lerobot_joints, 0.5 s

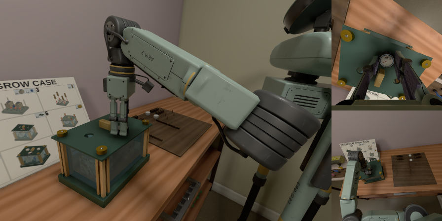R joints -81 107 68 97 69 108 143, 636 226 184, 0 0 -100, -24 97 0, 37. Torso joints 616. Base. Camera 401 586 395, 27 -90 -34, -94 -32 11
{"j1.pos": -80.7, "j2.pos": 107.4, "j3.pos": 68.1, "j4.pos": 97.3, "j5.pos": 69.0, "j6.pos": 108.4, "j7.pos": 142.5, "grip.pos": 31, "t1.pos": 616.2, "forward.pos": 0.0, "left.pos": 0.0, "turn_left.pos": 0.0}

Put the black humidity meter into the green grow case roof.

{"j1.pos": -81.9, "j2.pos": 108.6, "j3.pos": 71.4, "j4.pos": 98.8, "j5.pos": 68.1, "j6.pos": 104.6, "j7.pos": 143.1, "grip.pos": 24, "t1.pos": 615.1, "forward.pos": -0.1, "left.pos": 0.1, "turn_left.pos": 0.0}
